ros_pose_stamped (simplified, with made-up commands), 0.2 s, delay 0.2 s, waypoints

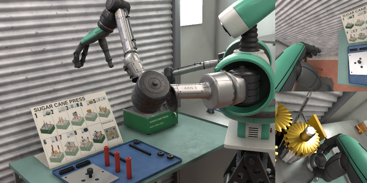R 448 -598 140, -1 1 -100, 11 -99 -1, 33, tips 14 21 124, 23 69 125, 6 69 125, -10 43 56, -22 42 51. L 504 208 526, 0 0 -100, -100 0 0, 96, tips 15 12 123, 21 -106 124, 4 -106 125, -13 -107 122, -28 -104 102. Base. Camera -28 1253 739, 33 -91 -26, -94 -33 -4
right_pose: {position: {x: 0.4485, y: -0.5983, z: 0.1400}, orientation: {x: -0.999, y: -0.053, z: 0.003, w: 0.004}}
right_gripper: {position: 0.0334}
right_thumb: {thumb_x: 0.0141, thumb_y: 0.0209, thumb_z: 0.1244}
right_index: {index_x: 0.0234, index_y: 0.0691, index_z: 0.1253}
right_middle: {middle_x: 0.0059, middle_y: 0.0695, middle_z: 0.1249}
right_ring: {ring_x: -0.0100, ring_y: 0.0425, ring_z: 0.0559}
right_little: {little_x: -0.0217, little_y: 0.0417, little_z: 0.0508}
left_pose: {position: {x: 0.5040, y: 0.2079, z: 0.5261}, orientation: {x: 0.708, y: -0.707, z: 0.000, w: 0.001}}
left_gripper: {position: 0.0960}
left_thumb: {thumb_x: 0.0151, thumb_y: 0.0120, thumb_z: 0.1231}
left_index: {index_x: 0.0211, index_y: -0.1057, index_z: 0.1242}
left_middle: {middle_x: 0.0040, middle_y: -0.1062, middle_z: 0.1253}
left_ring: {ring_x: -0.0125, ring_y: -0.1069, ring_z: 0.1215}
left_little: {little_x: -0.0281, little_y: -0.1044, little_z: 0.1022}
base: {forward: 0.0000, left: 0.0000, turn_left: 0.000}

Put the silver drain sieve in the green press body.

right_pose: {position: {x: 0.4485, y: -0.5983, z: 0.1600}, orientation: {x: -0.999, y: -0.054, z: 0.004, w: 0.006}}
right_gripper: {position: 0.0383}
right_thumb: {thumb_x: 0.0139, thumb_y: 0.0176, thumb_z: 0.1247}
right_index: {index_x: 0.0236, index_y: 0.0722, index_z: 0.1255}
right_middle: {middle_x: 0.0059, middle_y: 0.0725, middle_z: 0.1248}
right_ring: {ring_x: -0.0102, ring_y: 0.0419, ring_z: 0.0560}
right_little: {little_x: -0.0213, little_y: 0.0417, little_z: 0.0507}
left_pose: {position: {x: 0.5044, y: 0.2072, z: 0.5261}, orientation: {x: 0.707, y: -0.707, z: 0.000, w: 0.000}}
base: {forward: 0.0003, left: 0.0000, turn_left: -0.001}
